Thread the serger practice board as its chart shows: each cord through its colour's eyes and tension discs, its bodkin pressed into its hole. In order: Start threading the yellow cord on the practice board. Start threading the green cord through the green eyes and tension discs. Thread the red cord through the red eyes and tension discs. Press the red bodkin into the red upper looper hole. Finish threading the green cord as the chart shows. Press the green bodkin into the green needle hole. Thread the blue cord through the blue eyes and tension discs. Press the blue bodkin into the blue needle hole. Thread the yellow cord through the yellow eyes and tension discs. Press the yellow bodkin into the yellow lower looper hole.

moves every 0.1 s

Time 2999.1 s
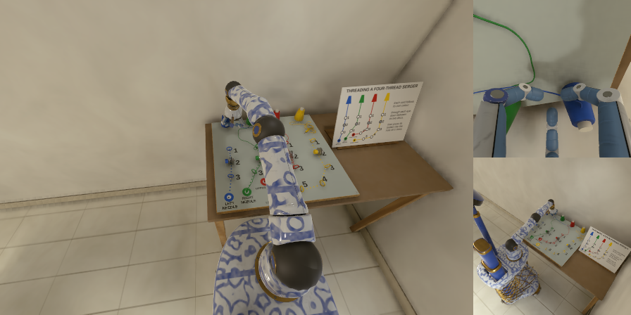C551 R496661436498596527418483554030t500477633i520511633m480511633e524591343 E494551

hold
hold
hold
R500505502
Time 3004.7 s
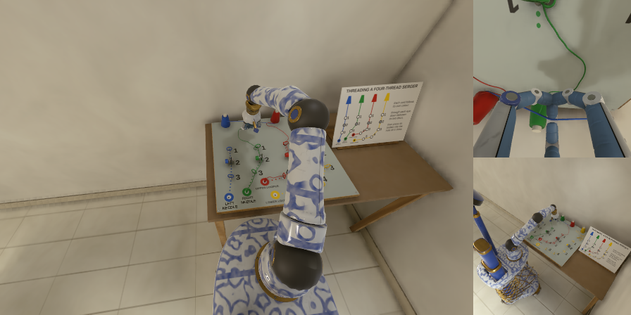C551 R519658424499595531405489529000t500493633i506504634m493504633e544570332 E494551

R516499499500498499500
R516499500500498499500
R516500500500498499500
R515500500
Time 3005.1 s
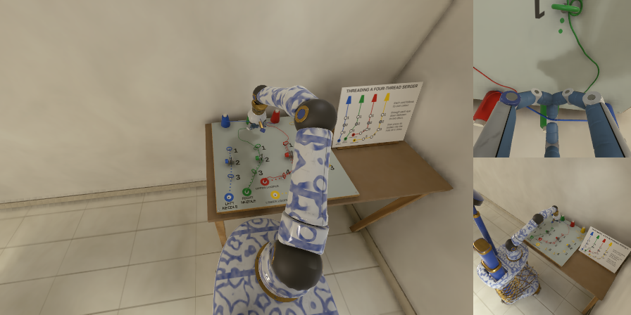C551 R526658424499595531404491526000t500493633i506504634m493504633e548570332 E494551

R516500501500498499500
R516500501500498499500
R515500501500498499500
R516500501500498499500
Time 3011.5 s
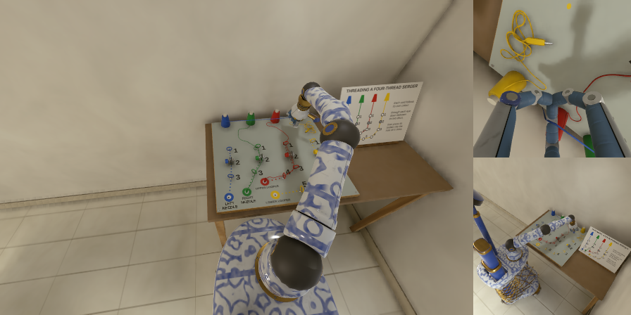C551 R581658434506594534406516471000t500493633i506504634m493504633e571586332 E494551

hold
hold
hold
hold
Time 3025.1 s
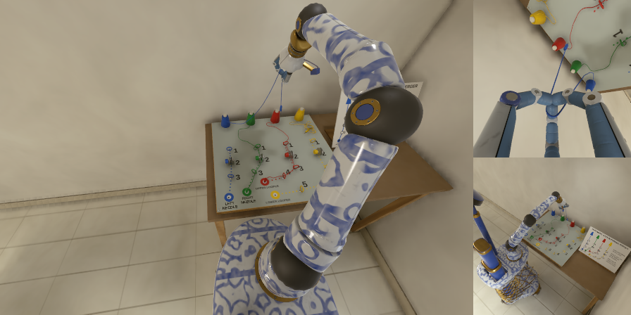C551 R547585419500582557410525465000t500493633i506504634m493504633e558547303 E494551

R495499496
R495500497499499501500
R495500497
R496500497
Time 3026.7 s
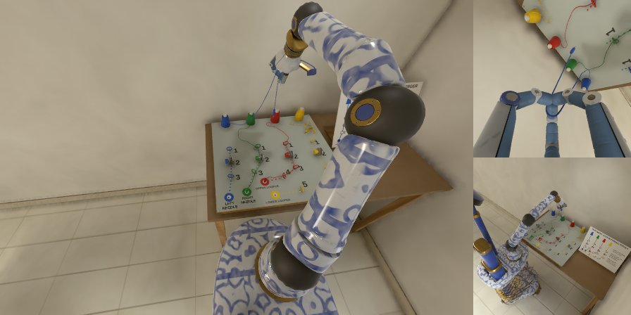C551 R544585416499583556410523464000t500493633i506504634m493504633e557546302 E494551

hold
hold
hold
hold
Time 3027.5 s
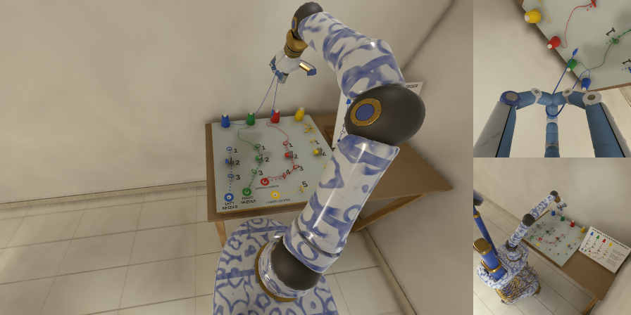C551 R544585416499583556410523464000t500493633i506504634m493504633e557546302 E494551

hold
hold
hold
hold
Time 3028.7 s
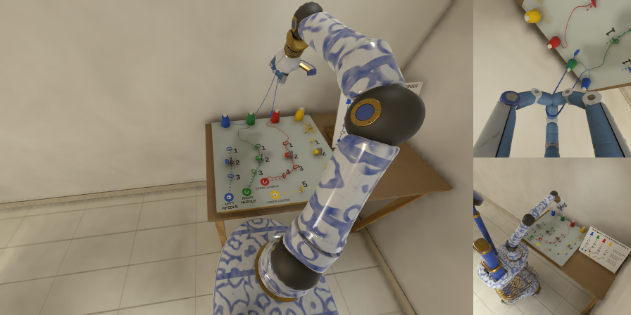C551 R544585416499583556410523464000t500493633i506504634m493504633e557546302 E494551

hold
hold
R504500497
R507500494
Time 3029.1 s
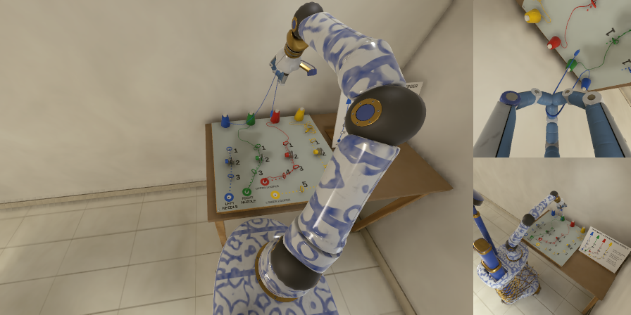C551 R544585416499583556410523464000t500493633i506504634m493504633e557545301 E494551

R509500493
R510501494
R511501493
R512501491
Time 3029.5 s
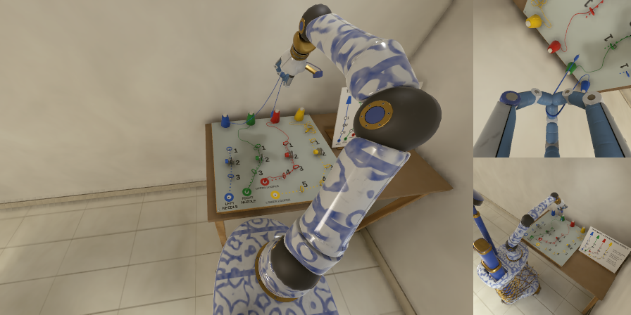C551 R548586413499583556410523464000t500493633i506504634m493504633e558544298 E494551

R513500491
R513501491
R513501491
R512501491
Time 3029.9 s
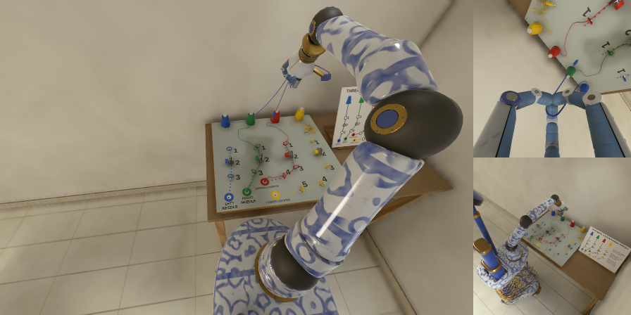C551 R554586409499583556410523464000t500493633i506504634m493504633e559542293 E494551

R513500491
R513501490
R512500490
R511500490
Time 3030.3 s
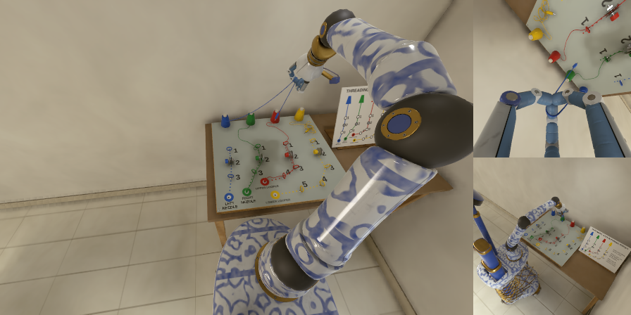C551 R559587404499583556410523464000t500493633i506504634m493504633e560541289 E494551

R512500490e504498490
R512500489e504499490
R512500489
R511500489
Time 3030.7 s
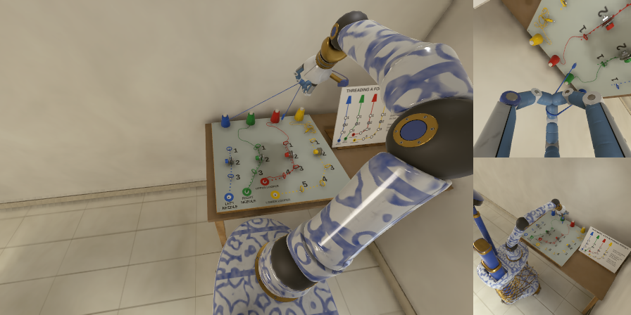C551 R565587400499583556410523464000t500493633i506504634m493504633e561540284 E494551

R511500488
R511499488
R510499488
R510499488
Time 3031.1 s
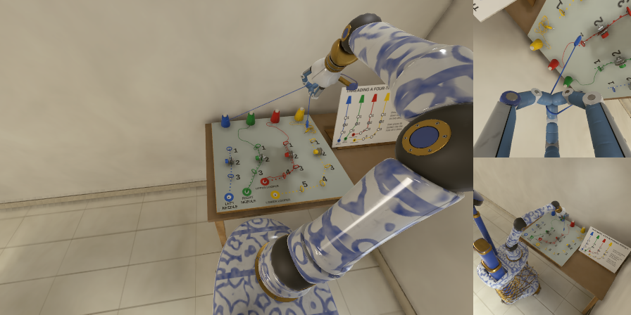C551 R569587395499583556410523464000t500493633i506504634m493504633e560538279 E494551

R510498487
R509498487
R509498487
R509499487
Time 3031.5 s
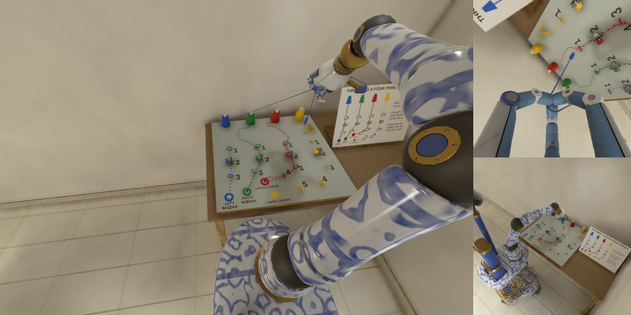C551 R573586389499583556410523464000t500493633i506504634m493504633e559537274 E494551

R509498486500500500500
R509498486
R508498486
R508498486
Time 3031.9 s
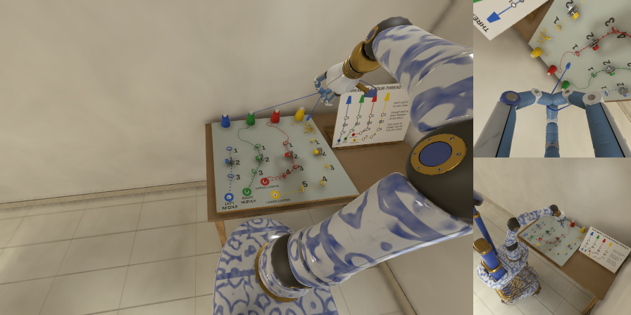C551 R577586383499583556410523464000t500493633i506504634m493504633e556535270 E494551

R507498486
R507498486
R508498486
R507498487
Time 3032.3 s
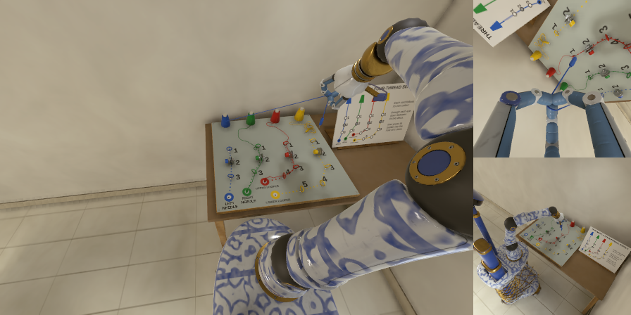C551 R580585377499583556410523464000t500493633i506504634m493504633e552534266 E494551

R506498489
R505498490
R505498490500500500500
R504498491
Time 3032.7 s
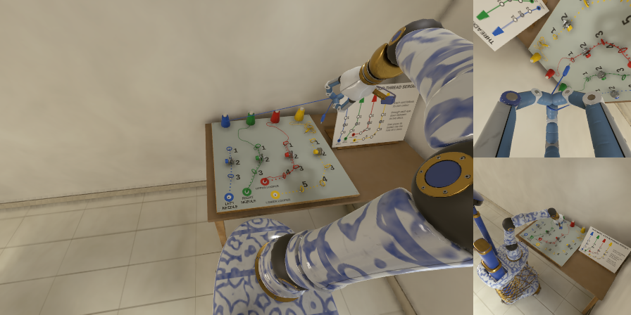C551 R582584373499583556410523464000t500493633i505504634m493504633e552534262 E494551

R503498495
R501499498
hold
hold
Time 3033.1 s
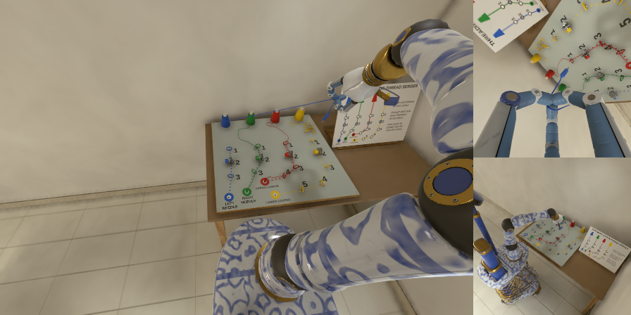C551 R583584371499583556410523464000t500493633i506504634m493504633e552534261 E494551

hold
hold
hold
hold
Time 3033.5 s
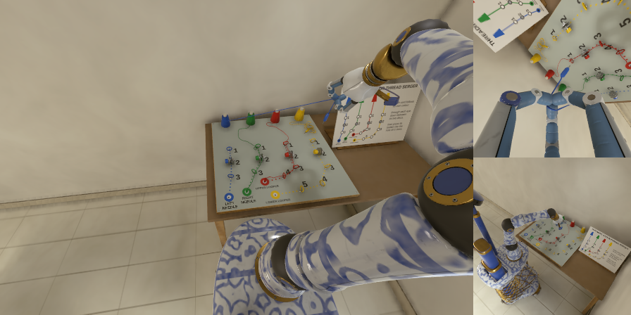C551 R583584371499583556410523464000t500493633i506504634m493504633e552534261 E494551

hold
hold
hold
hold
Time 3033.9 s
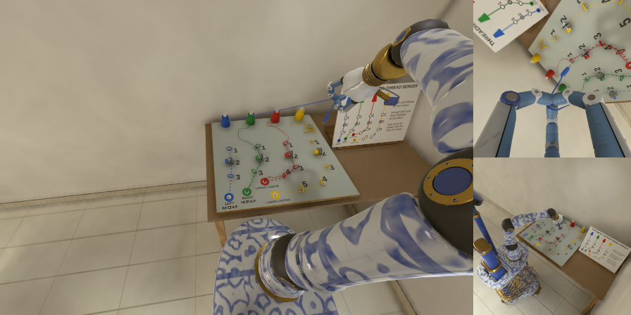C551 R583584371499583556410523464000t500493633i506504634m493504633e552534261 E494551

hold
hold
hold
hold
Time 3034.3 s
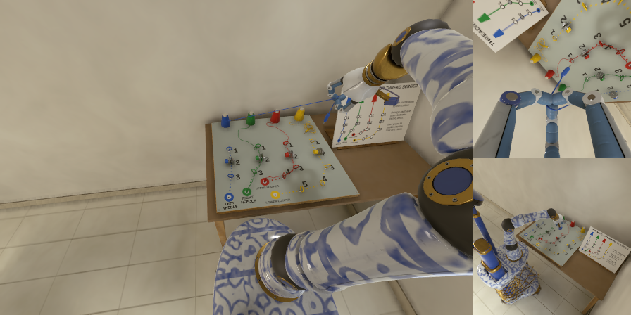C551 R583584371499583556410523464000t500493633i506504634m493504633e552534261 E494551

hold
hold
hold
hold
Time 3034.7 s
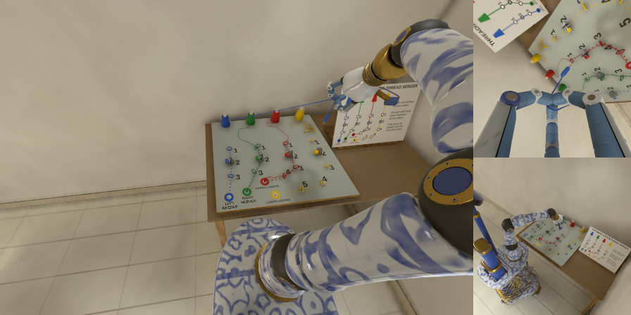C551 R583584371499583556410523464000t500493633i505504634m493504633e552534261 E494551

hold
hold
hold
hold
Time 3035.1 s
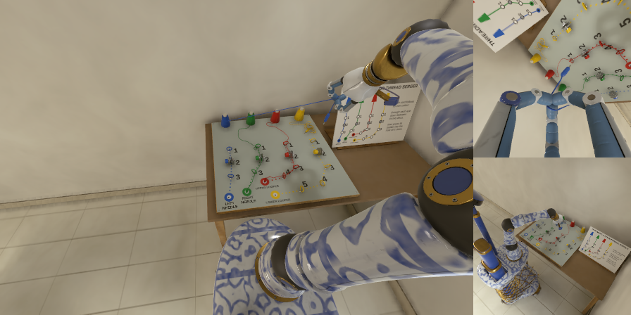C551 R583584371499583556410523464000t500493633i506504634m493504633e552534261 E494551

R499499504
R498498508
R496498509
R496498509
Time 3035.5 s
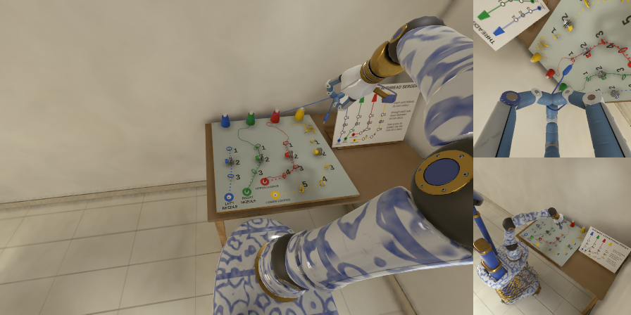C551 R582583374499583555410523464000t500493633i506504634m493504633e552534264 E494551

R496498510
R495498512
R495497513
R494497514
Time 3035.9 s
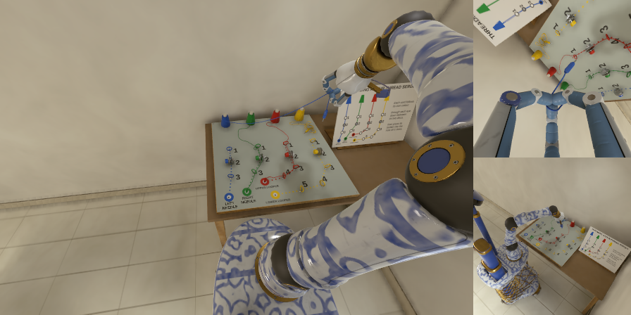C551 R580582379499583555410523464000t500493633i506504634m493504633e554535267 E494551

R493497516
R492497517
R492496518
R491496518
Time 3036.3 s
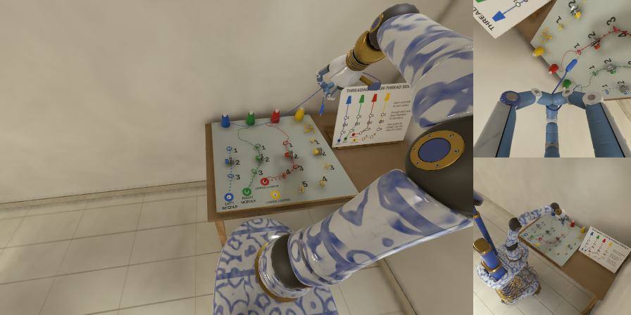C551 R576581386499583555410523464000t500493633i506504634m493504633e558536273 E494551

R491497517
R490497517
R489497517
R488497517
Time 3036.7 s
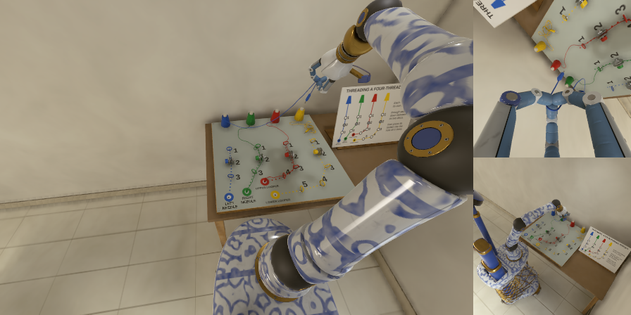C551 R572580394499583555410523464000t500493633i506504634m493504633e561539280 E494551

R488497516
R487498515
R486498514
R486498514500500500500
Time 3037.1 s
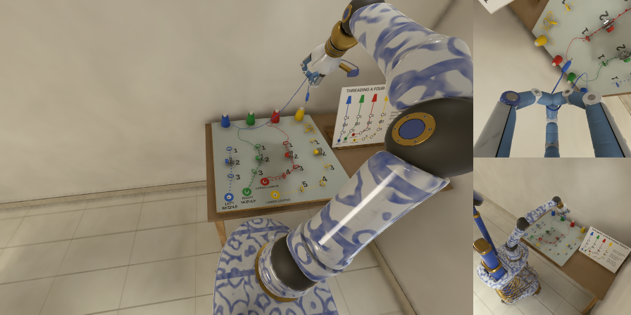C551 R567579401500583555410524464000t500493633i506504634m493504633e561540286 E494551

R485499514
R485500513
R484500512
R484500512
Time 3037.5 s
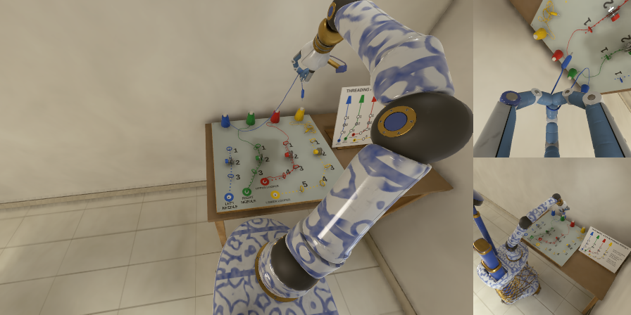C551 R560579407500583555410523464000t500493633i506504634m493504633e561542292 E494551

R483500512
R483502511
R483502510
R482502509
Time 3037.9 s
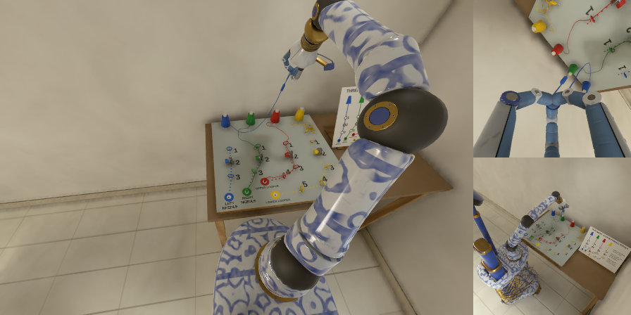C551 R552579412500583555410523464000t500493633i506504634m493504633e559544298 E494551

R482503508
R482504508
R482504508
R482504507
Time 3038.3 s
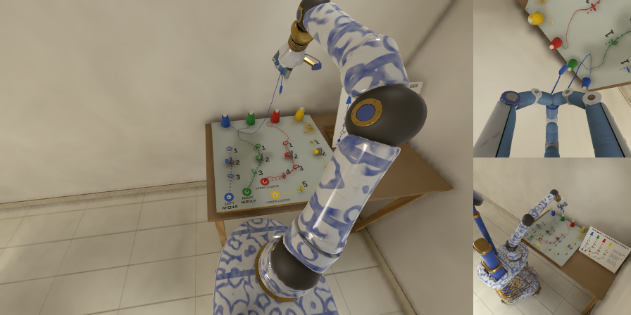C551 R544581415500583555410524464000t500493633i506504634m493504633e556545302 E494551

R482504506
R482504505500500501500
R489503503
hold
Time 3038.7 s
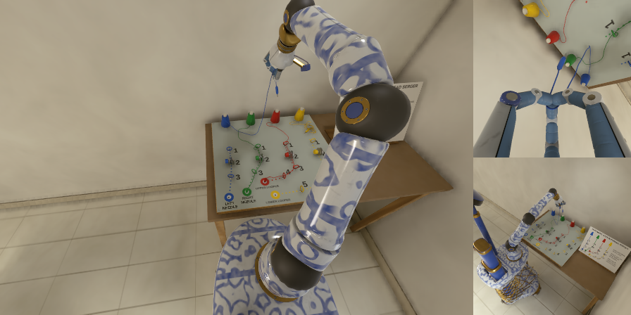C551 R538583418499583555410523464000t500493633i506504634m493504633e554546305 E494551

R500500500
hold
hold
R493503502
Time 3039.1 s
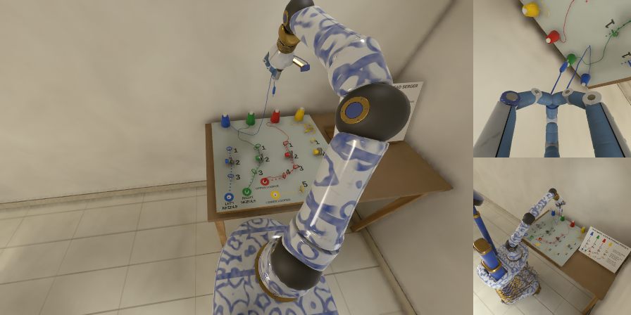C551 R538583418499583555410523464000t500493633i506504634m493504633e554546305 E494551

R485506504
R481507505
R481507504
R482508503
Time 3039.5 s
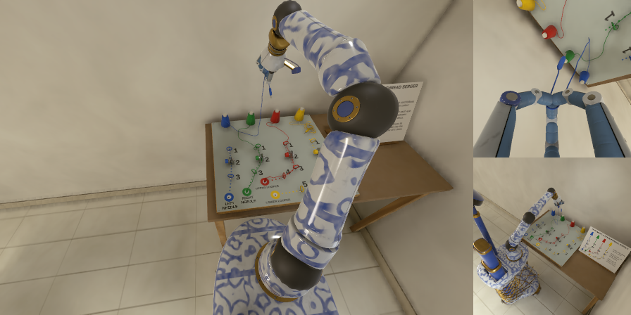C551 R530586420499583555410523464000t500493633i506504634m493503633e551547307 E494551

R482509503
R482510502
R483511502
R485512502
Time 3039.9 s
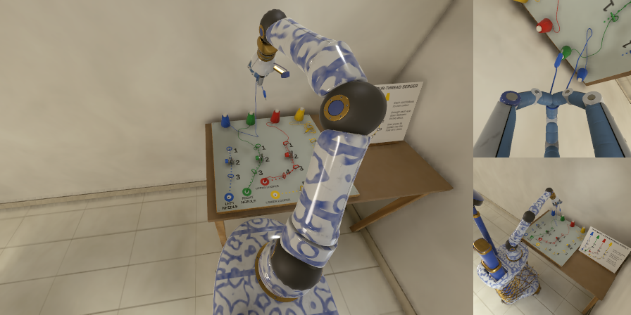C551 R523590421499583555410523464000t500493633i506504634m493503633e548548309 E494551

R485513502
R486514502
R486514502
R488516501
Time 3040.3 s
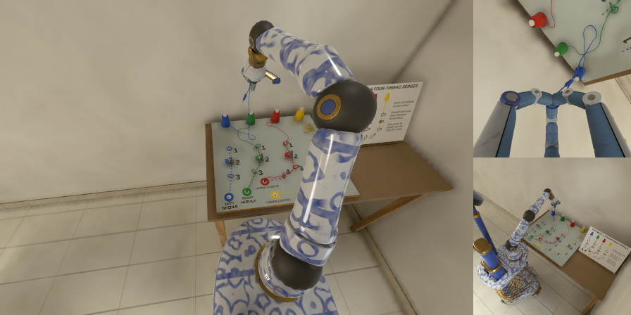C551 R517596422499583555410523464000t500493633i506504634m493503633e546549311 E494551

R489517500
R491517500e501503505
R493518501
R495519501
